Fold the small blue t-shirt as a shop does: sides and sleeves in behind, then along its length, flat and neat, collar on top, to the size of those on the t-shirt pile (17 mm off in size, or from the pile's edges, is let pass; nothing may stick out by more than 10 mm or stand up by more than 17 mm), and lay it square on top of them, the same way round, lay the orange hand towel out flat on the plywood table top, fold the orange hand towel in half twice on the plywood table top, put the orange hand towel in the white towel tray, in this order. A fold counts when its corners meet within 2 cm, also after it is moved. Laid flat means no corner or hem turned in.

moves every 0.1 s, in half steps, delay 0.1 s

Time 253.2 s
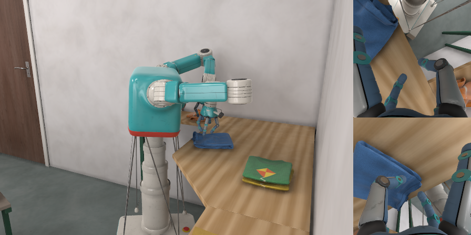C516 R538617588490599503403489522035t500476623i597500608m500524623r404500608e561554517 L537617652486599504401486508035t500524623i596500608m500476623r406500610e545538718

B491509568
B491510576
B491512583
R500498502 L500498502 B490513588
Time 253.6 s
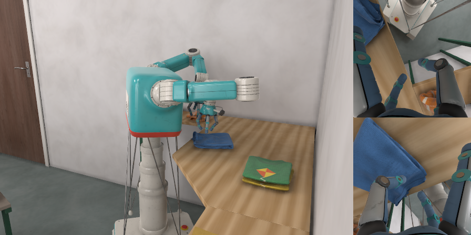C516 R538617596490599501401489507035t500476623i597500608m500524623r404500608e572554530 L527617659486599502401486493035t500524623i596500608m500476623r406500610e525538726

R500498502 B490515591
L498498500500498498500 B489517597
B489519599
L500498500500500500500 B488521602
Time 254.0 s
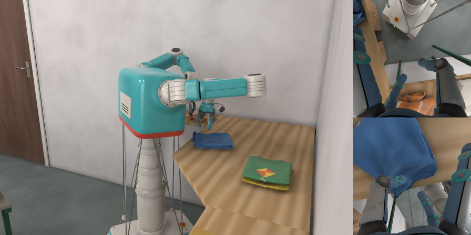C516 R537617608489599499402489486035t500476623i597500608m500524623r404500608e584554550 L513617668486599498405486472035t500524623i596500608m500476623r406500610e497538732

R500498500 B488524605
B487526607
B487528610
B487531610
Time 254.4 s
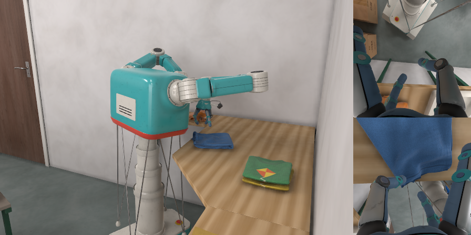C516 R534617621490599497408489463035t500476623i597500608m500524623r404500608e593554576 L497617674487599495414486450035t500524623i596500608m500476623r406500610e465538732

B487533611
R498498502 L498498502 B486536608
B486539606
B486542608
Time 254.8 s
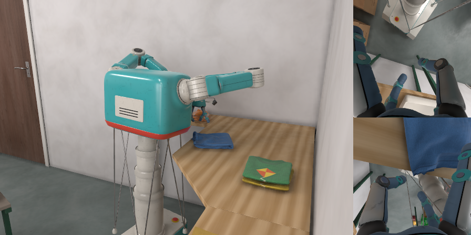C516 R527617636491599494421489439035t500476623i597500608m500524623r404500608e596554613 L477617676489599492432486428035t500524623i596500608m500476623r406500610e426538722

B486544605
B486547599
B486550597
B487552598
